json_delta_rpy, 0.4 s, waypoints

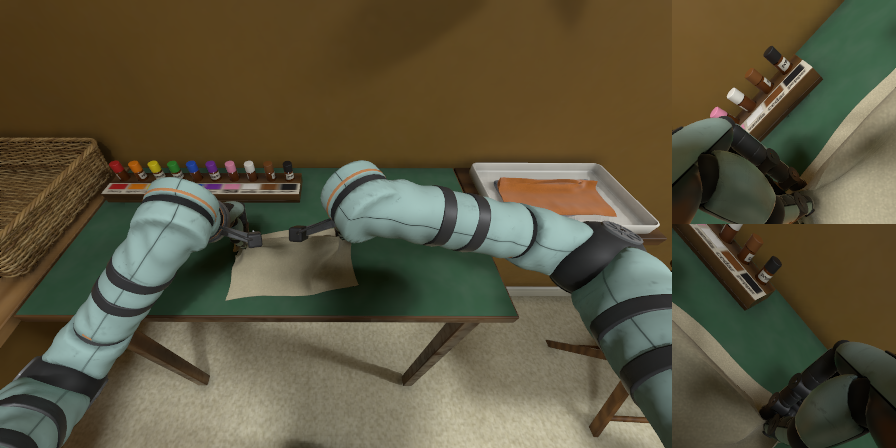R 529 -9 81, 1 0 -100, 100 6 1, 0, tips 10 34 104, 18 39 104, 4 45 104. L 527 177 63, 2 0 -100, -100 -6 -2, 0, tips 15 -28 105, 19 -40 105, 3 -36 105. Base. Head 0 34. Camera 217 1 470, 65 0 -76, 0 -100 0

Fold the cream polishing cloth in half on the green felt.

{"right": {"position": {"x": -15.9, "y": -0.2, "z": 24.1}, "rotation": {"roll": 0.0, "pitch": 0.4, "yaw": -1.4}, "thumb": {"thumb_x": 4.9, "thumb_y": 17.8, "thumb_z": -7.4}, "index": {"index_x": -3.1, "index_y": -13.4, "index_z": -6.4}, "middle": {"middle_x": 0.2, "middle_y": -4.4, "middle_z": -2.0}}, "left": {"position": {"x": -14.1, "y": 0.6, "z": 31.1}, "rotation": {"roll": 0.0, "pitch": 0.4, "yaw": -1.7}, "thumb": {"thumb_x": 0.3, "thumb_y": -18.9, "thumb_z": -7.2}, "index": {"index_x": -2.7, "index_y": 11.6, "index_z": -6.0}, "middle": {"middle_x": 1.2, "middle_y": 3.6, "middle_z": -2.6}}, "base": {"forward": 0.0, "left": 0.1, "turn_left": 0.0}}
